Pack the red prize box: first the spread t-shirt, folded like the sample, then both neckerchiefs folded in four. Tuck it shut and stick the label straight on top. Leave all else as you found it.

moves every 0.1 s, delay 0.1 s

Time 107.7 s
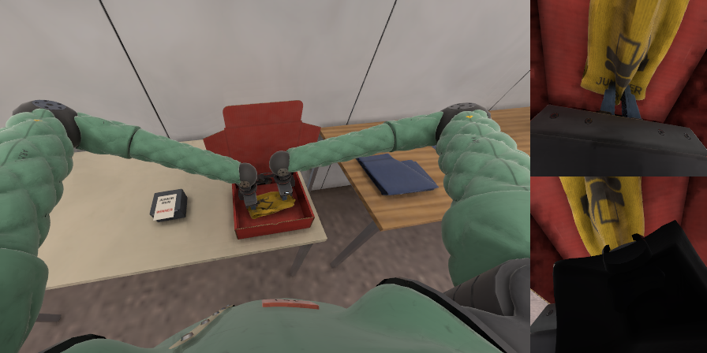C549 R521665361512599502483500599009e633569354 L487675355507600501516500401012e372561341 E491549

R495499498499500501500 L496505498499500505500
L497503499500500503500
L497502499500500502500
hold
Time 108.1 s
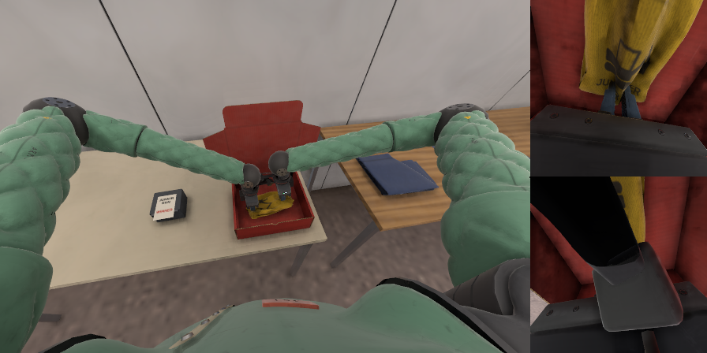C549 R519665361510599501483501599009e632570354 L486676355501600500517500401012e375560343 E491549

hold
hold
L498501498500500500540
L498501498500500500540
L498502499500500501540
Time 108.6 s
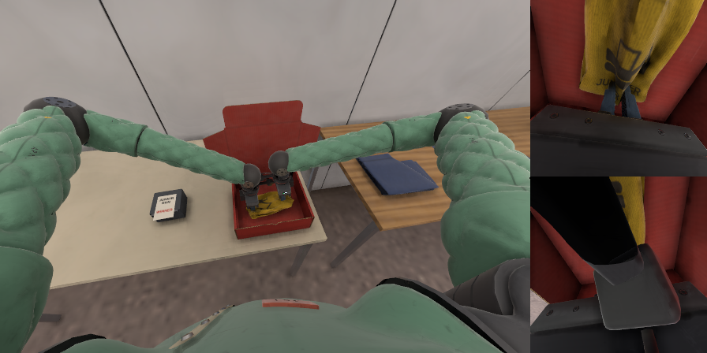C549 R519665361510599501483500599009e632570354 L486676355500600500517500401012e376560343 E491549

L498501499500500501540
L499500498500500500527
hold
hold
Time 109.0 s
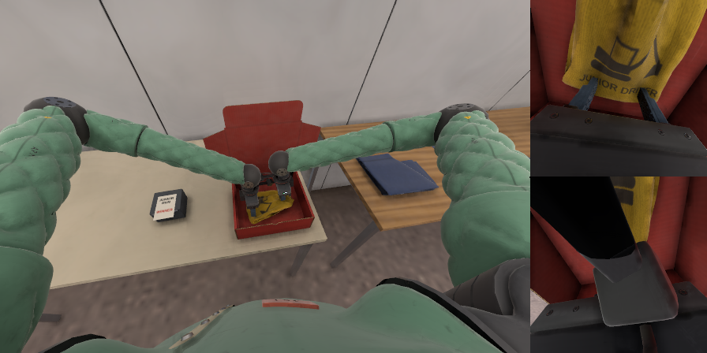C549 R519665361510599501483500599009e632570354 L486676355500600500517500401071e376560343 E491549

hold
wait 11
R499497499501500499500
R498496499501500497500
R497494499501501495500
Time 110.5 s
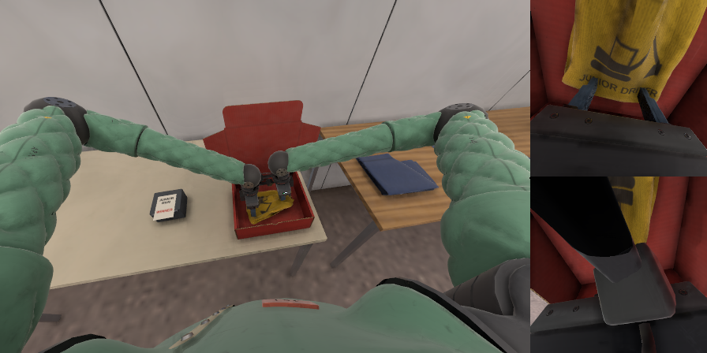C549 R519665361511599502483500599009e632569354 L486676355500600500517500401071e376560343 E491549

R496492499501501494500 L498501499
R495492498501500494500e481493512
R495492497501500493500e480495512
R496492498501500493500e483498510
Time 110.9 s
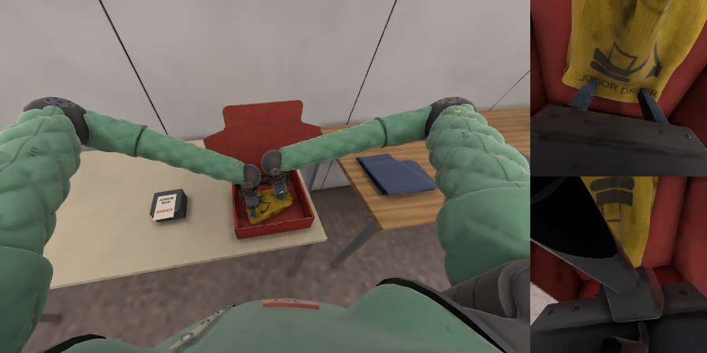C549 R518662361520598503483500599009e626567358 L485676355500600500517500401071e376560343 E491549

R497493498501500494500e484497509
R498495499
hold
hold
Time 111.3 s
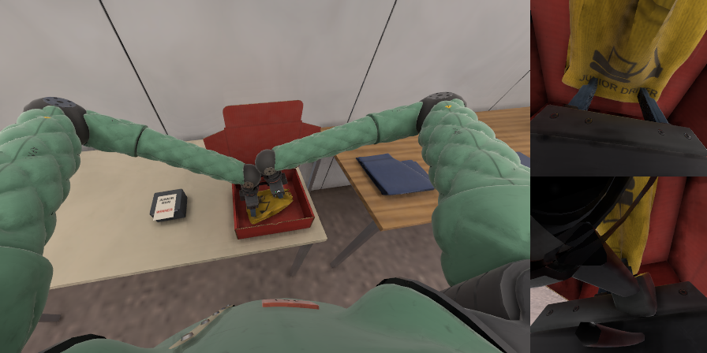C549 R517660361526596504483500599009e621565361 L486676355500600500517500401071e376560343 E491549

hold
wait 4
R501501499500500502500 L499500499
R503502499499500504500
R503502499499500505500 L499499499
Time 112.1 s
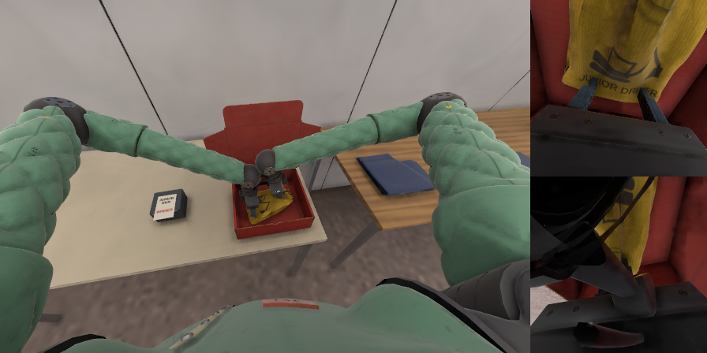C549 R517660361526596504483500599009e622566361 L486676355500600500517500401071e376560343 E491549

R503503499499500505500 L499498499
R503503499499500505500
R503502499499500505500 L499499499
R503502500 L501499499
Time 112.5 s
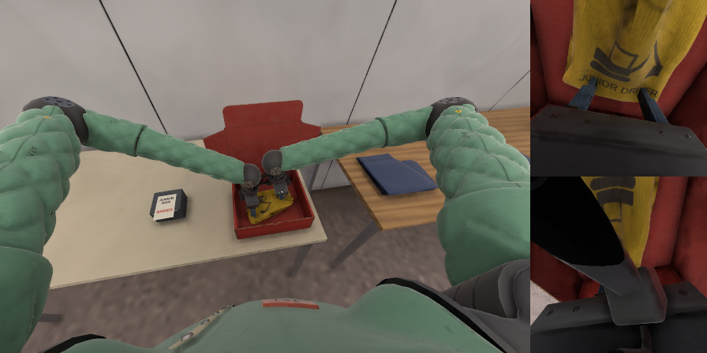C549 R518663361518598503483500599009e627567357 L485676355500600500517500401071e376560343 E491549

R504502501500501502500 L502499500
R506502502500501502500 L504499500
R508502503500500502500 L507499501
R508503504500500502500 L508500501
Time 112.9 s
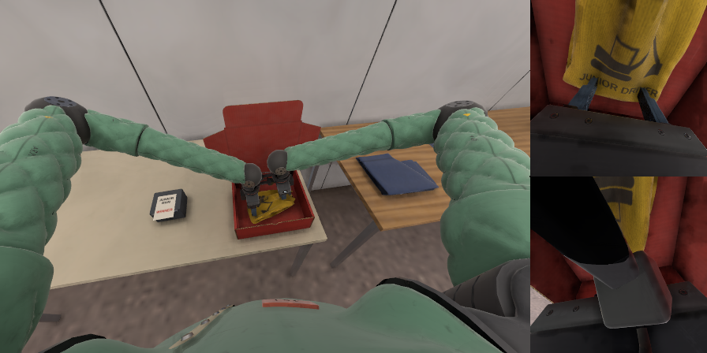C549 R521664362513599502484500599009e632568354 L487676356500600500517500401072e377560344 E491549

R508503504500500502500 L508500500
R506502503 L506499500
R503501501500500501500 L503499500
R499500500 L499499500
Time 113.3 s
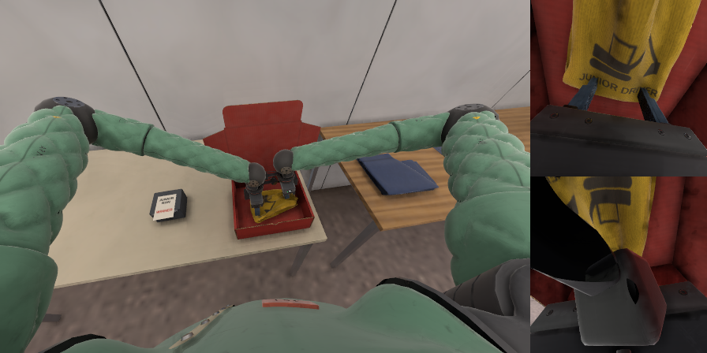C549 R524666364511599502483500599009e636569352 L490676356500600500517500401072e379561345 E491549

R496500499500500501500 L496499499
R494501499 L493499498e499500499
R492502498499500501500 L491499498e496499498
R491502498499500502500 L490499498e494500497
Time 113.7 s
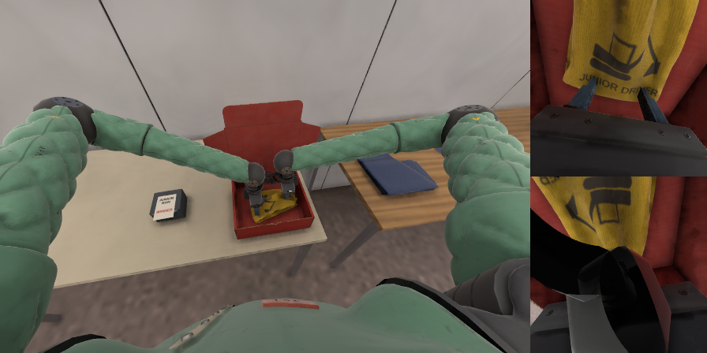C549 R523667364509600502483500599009e636569352 L489676356500600500517500401072e379560345 E491549

R491503498500501502500 L490500497
R491502498500501502500 L490499497
R491502498 L490499497
R493501499500500501500 L492499498
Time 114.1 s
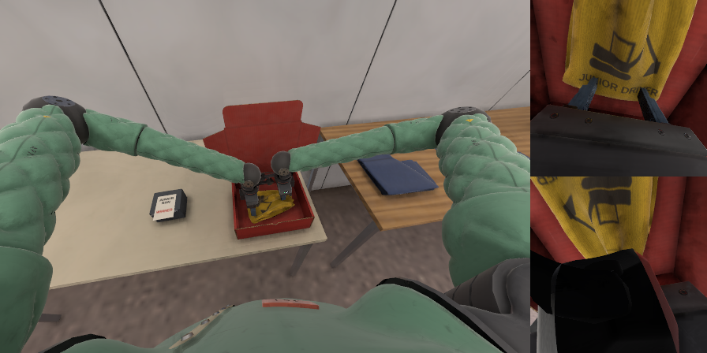C549 R519669364506600501484501599009e634571353 L485676356500600500517500401072e375559343 E491549

R495501499 L495499499
L497499499
hold
hold
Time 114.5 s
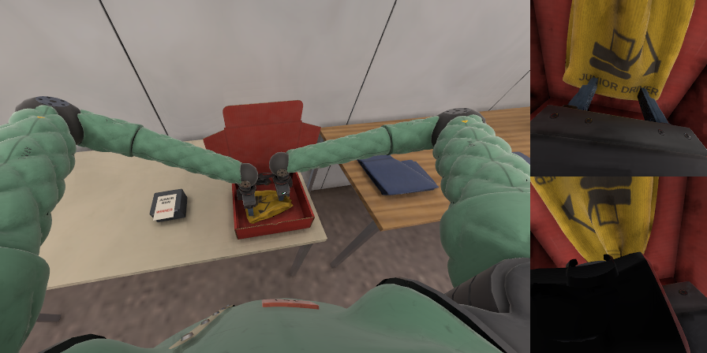C549 R518670364505600500484500599009e633572353 L483676356500600500517500401072e373559342 E491549

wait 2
R499499498 L500499499
R500500498500500501500
R501502498e499501500 L501499499
R502503498e498500501
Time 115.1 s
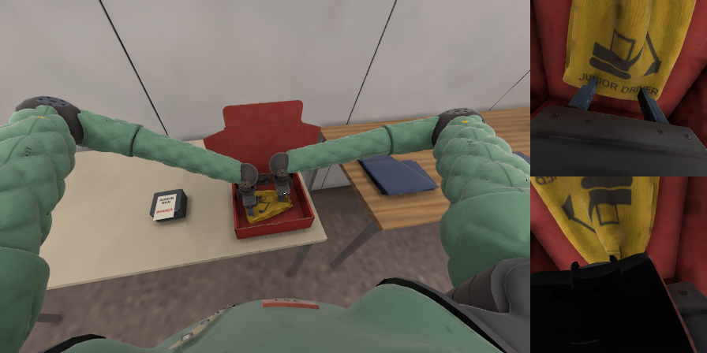C549 R518670363505600500483500599009e633573353 L483676356500600500517500401072e374559342 E491549

R502503498500500501500 L502499499
R502504497 L502500499
R502504497500500501500 L502499499
R503504497 L502499499
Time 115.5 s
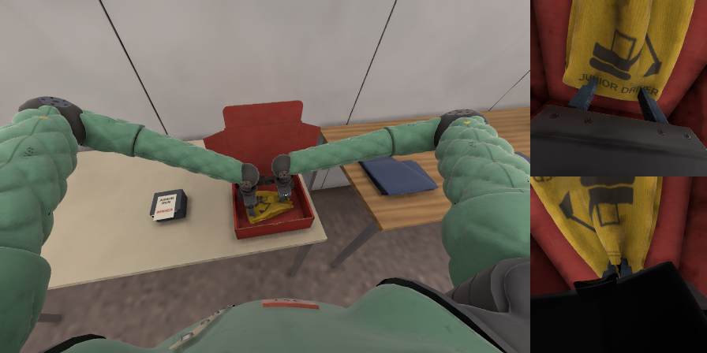C549 R519672363503600500483500599009e634573352 L484676356500600500517500401072e374560342 E491549

R503504497500500501500 L502499499
R502504497 L502499499
R502504497500501501500 L502499499
R502505497 L502500499
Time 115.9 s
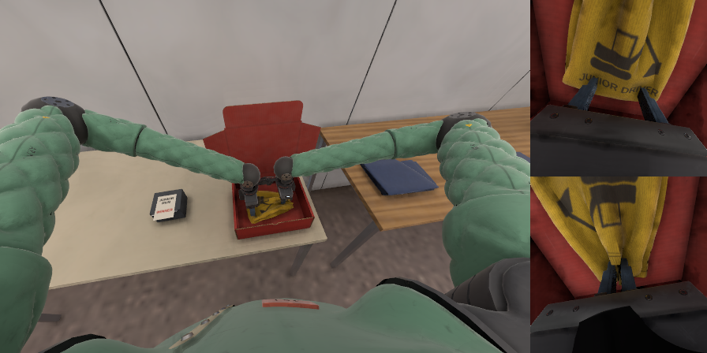C549 R520674362502600500483500599009e636574351 L485676356500600500517500401072e375560343 E491549

R502504497499500501500 L502500498
R502503498 L501499498
R502503498 L501499499
R502503498500500500500
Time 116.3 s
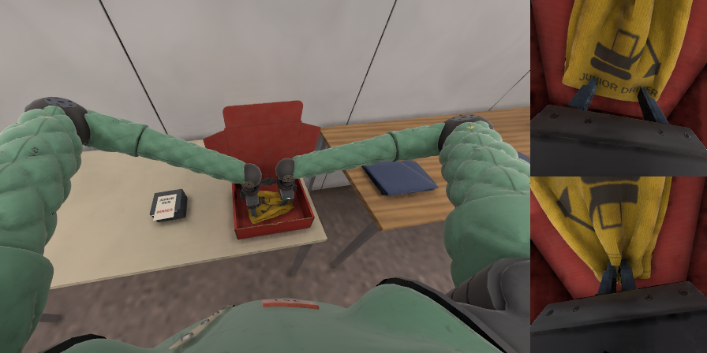C549 R521676362500600500483500599009e637575350 L486676356500600500517500401072e376560343 E491549

hold
R501503498
hold
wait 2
R501503498500500499540
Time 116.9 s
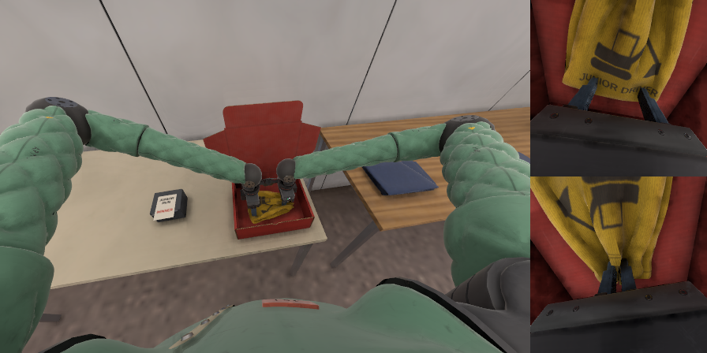C549 R521676362500600500483500599009e638575349 L486676356500600500517500401072e377560344 E491549

R501503498500500499540
R501503499500500500540
R500500499500500500538
hold
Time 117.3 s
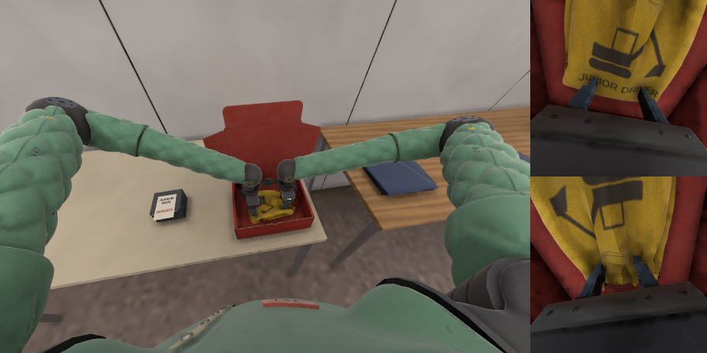C549 R521677362500600500483500599061e638576349 L486676356500600500517500401072e376560344 E491549

hold
hold
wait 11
R499494499 L500493499
R499487499 L499486499
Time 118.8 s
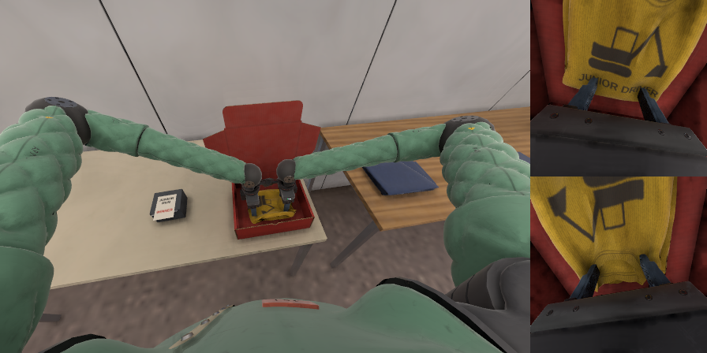C549 R521677361500600500483500599071e638575349 L486676356500600500517500401072e376560344 E491549

R500478499 L498477498e497487499
R500472498 L497471497
R500468498e502484501 L497468497
R500467497 L495469497
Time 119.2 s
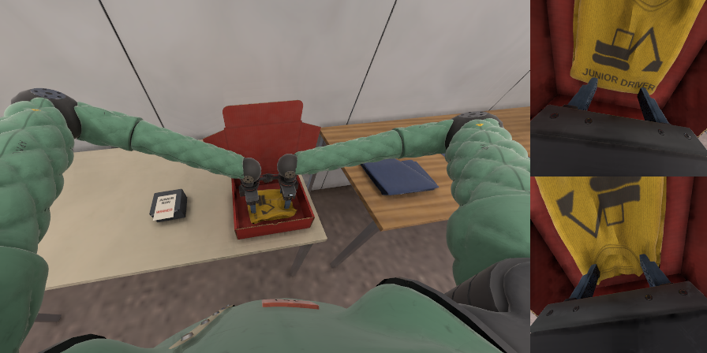C549 R522670361500600500483500599072e640572348 L486669355500600500517500401072e374554342 E491549

R500468497 L493469496
R501469497 L492470495e491482494
R501469497 L492469495e493481494
R501468496 L492470495e491483493
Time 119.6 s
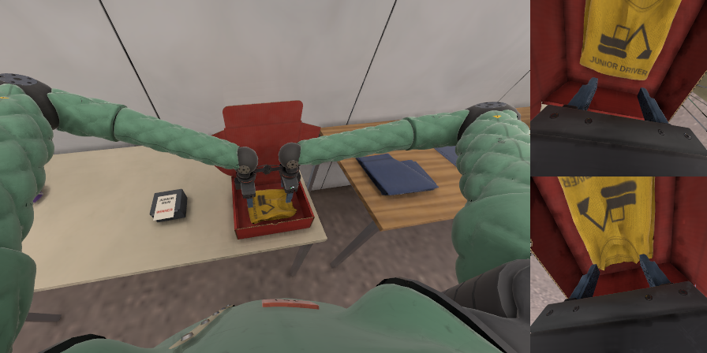C549 R522655361500600500483500599072e642565347 L483654354500600500517500401072e370545340 E491549

R501468496 L491469494
R501470496 L492471494
R501476496 L494477495
R501483497 L495484497
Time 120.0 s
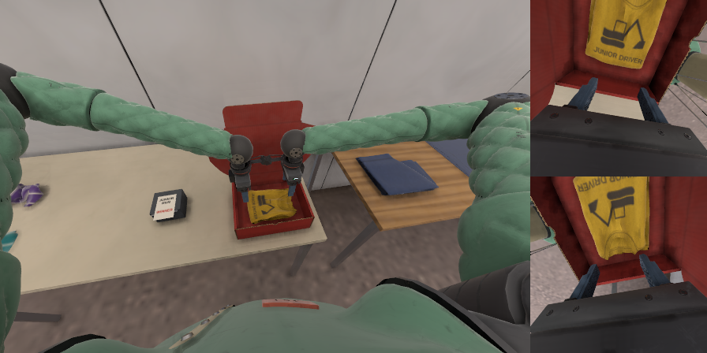C549 R523642359500600500483500599072e645558346 L480641352500600500517500401072e365537336 E491549

R500491498 L497492498
hold
hold
hold
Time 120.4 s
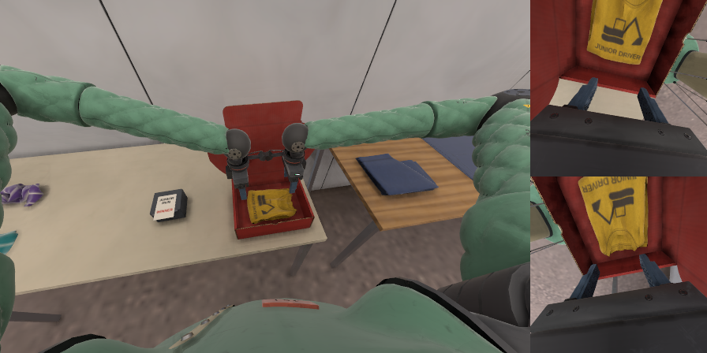C549 R524637359500600500483500599072e646557346 L479637352500600500517500401072e363535335 E491549

hold
B500504500
B500510500
B500517500
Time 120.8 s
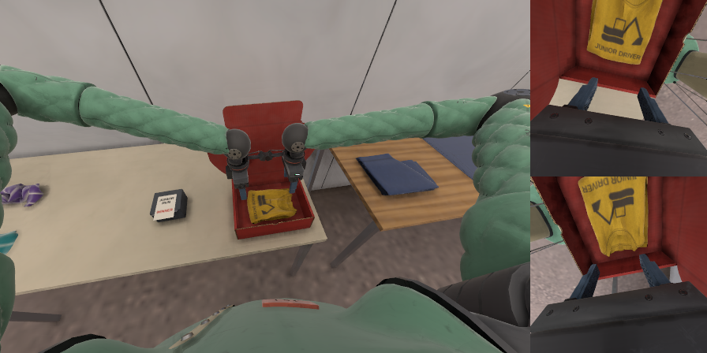C549 R523637359500600500483500599072e645557345 L479637352500600500517500401072e362535334 E491549

B500525500
L497499499 B500532500
B500538500
B500545500
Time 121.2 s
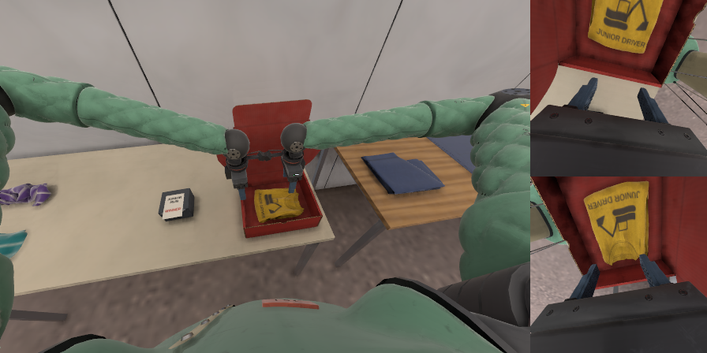C549 R522637359500600500483500599072e644557346 L478637352500600500517500401072e361535334 E491549

B500550501
B500555501
B500558500
B500562501
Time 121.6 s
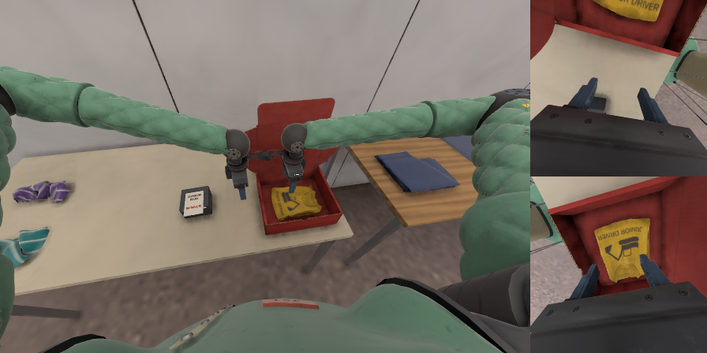C549 R523637359500600500483500599072e642557345 L478637352500600500517500401072e359535334 E491549

B500565501
B500567501
B500566501
B500565501
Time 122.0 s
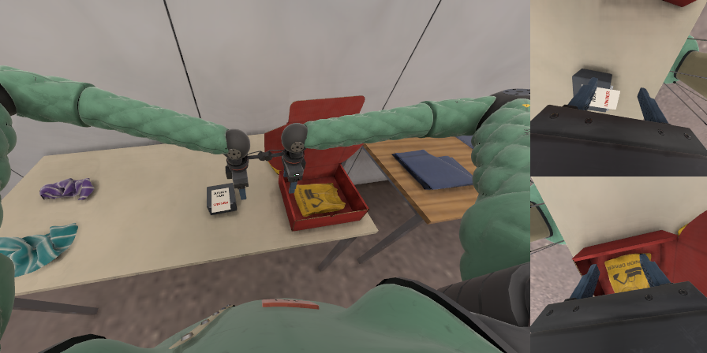C549 R523637359500600500483500599072e645557346 L478637352500600500517500401072e363535334 E491549

B500566500
B500562501
B500561501
B500559500
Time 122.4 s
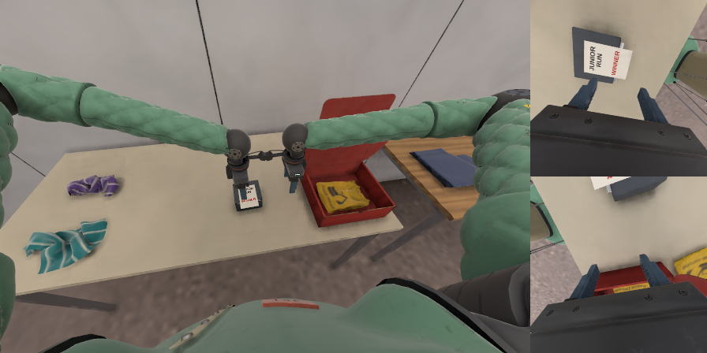C549 R524637359500600500483500599072e643557345 L479637352500600500517500401072e360535334 E491549

B500553500
B500549501
B500543501
B500536500
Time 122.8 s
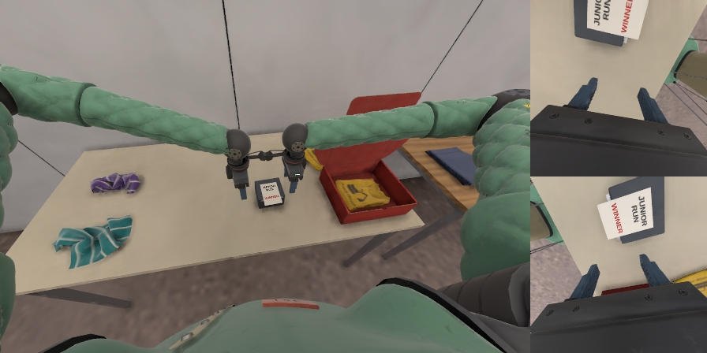C549 R524637359500600500483500599072e647557345 L479637352500600500517500401072e364535335 E491549

B500531500
B500524500
B500517500
B500509500
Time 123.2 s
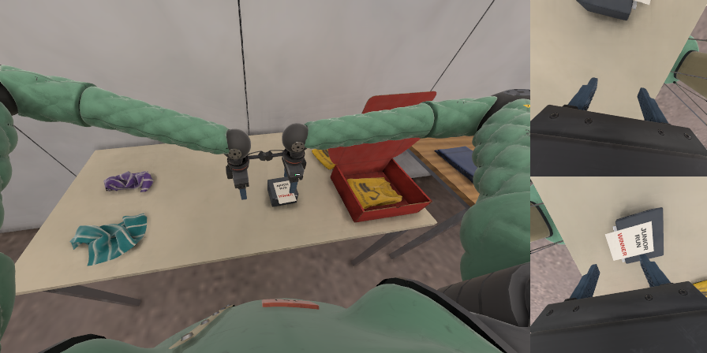C549 R524637359500600500483500599072e647557345 L479637352501600500517500401072e364535335 E491549

hold
hold
hold
hold
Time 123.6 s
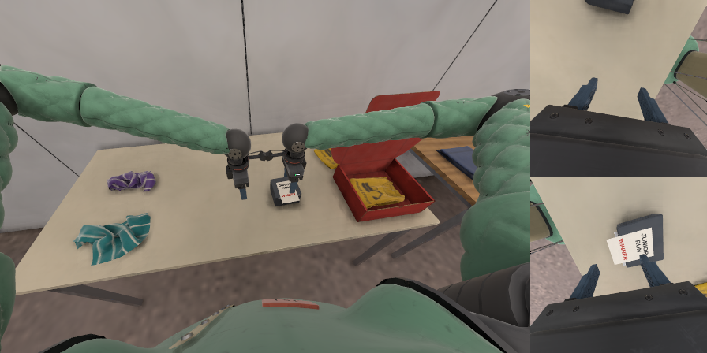C549 R524637359500600500483500599072e646557345 L479637352500600500517500401072e364535335 E491549

hold
hold
E508500
E530500
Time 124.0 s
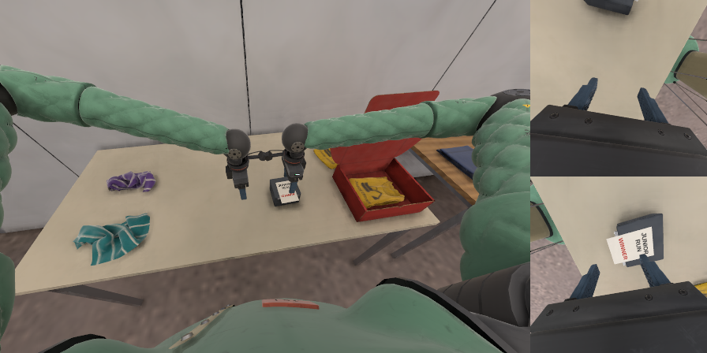C549 R523637359500600500483500599072e646557345 L479637352500600500517500401072e363535335 E491549

E560500
E583500
E589500
E571500
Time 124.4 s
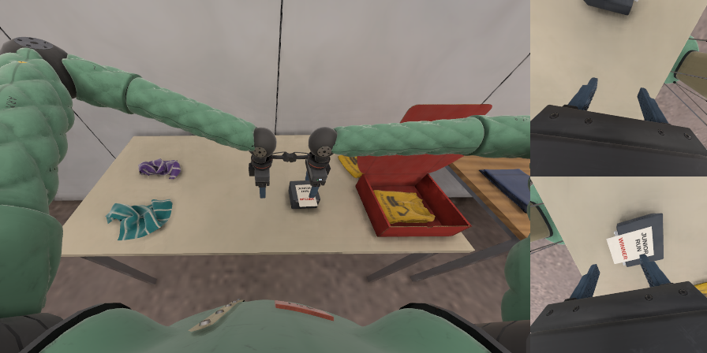C549 R543637354500600500498500600072e661557322 L497637354500600500502500400072e381535354 E500549

hold
hold
hold
hold
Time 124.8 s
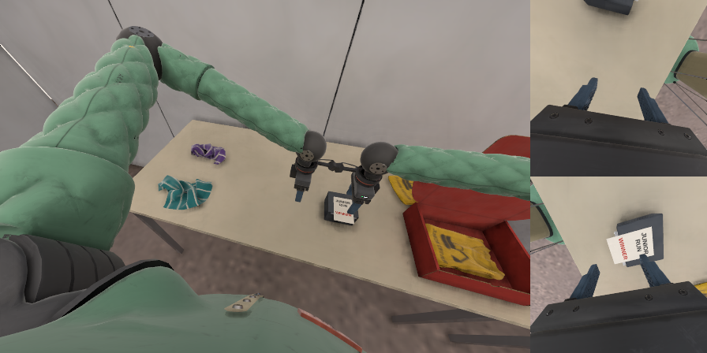C549 R576637336500600500527500596072e681557271 L533637349500600500473500404072e421535383 E517549

hold
hold
hold
R492499502500501500494 L492500500500500500494
R484499505500503500500 L485500501
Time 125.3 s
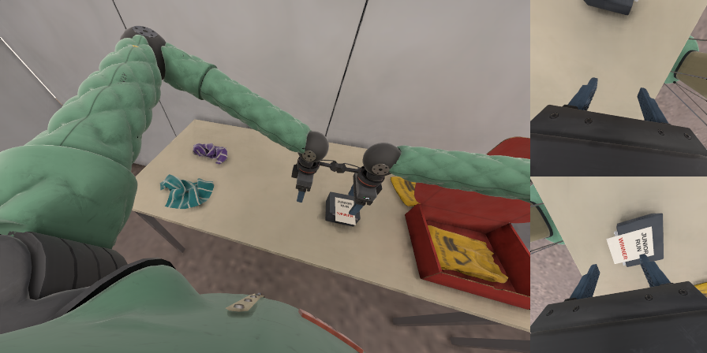C549 R576637336500600500528500596072e681557270 L533637349500600500472500404072e422535384 E517549

R475500508500505500500 L476501502
R467501511500506500494 L468503503500499500494
R460501514500508499500e476506543 L461504504e462503492
R456501516500509499494e469506546 L456504503500499500494e459502488
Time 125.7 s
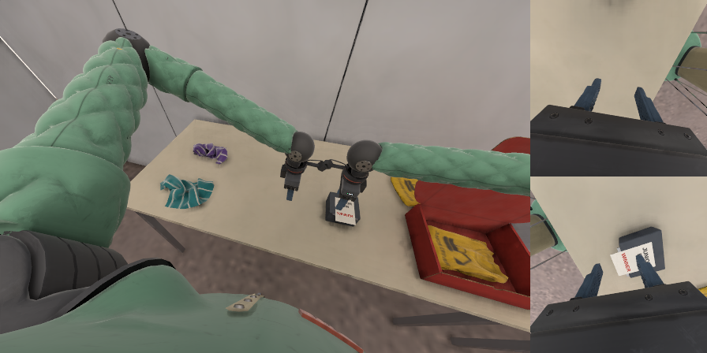C549 R565638340500600500536500593060e675559281 L522639350500600500473500404060e412536382 E517549

R454501516500509500500e467507545 L455504504e457504486
R455501515501509500494 L456504504500499500494e455506484
R455501515501509500500 L456504503e455505482
R454502516500509501494 L456504504500499500494e456504480
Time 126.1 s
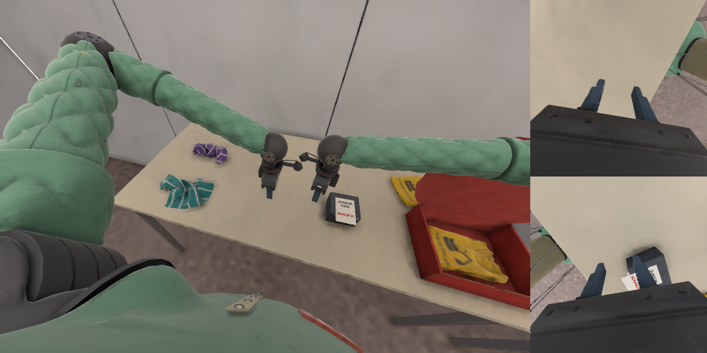C549 R546639347501600500548500587048e663560300 L503641352501600500474500403048e392536375 E517549

R455501516500508501500 L457503504
R455502515500508500494 L457504504500499501494
R455502515501509500500 L457504503
R456501516501509500494 L457504503501500500494e454515469
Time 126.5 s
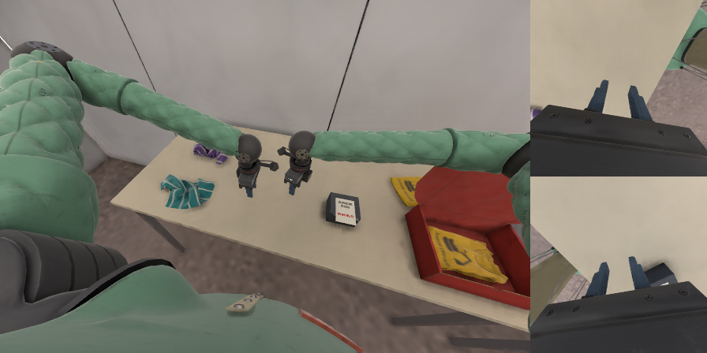C549 R526641355501600499559500580036e647565317 L484644354500600499475500403036e372539365 E517549

R456501516500509500500 L457504504501499500500e453521465
R456502515500509501500e459508526 L457504503
R456503516501510501500 L457504503
R458502516501510500500 L459503503e463514462
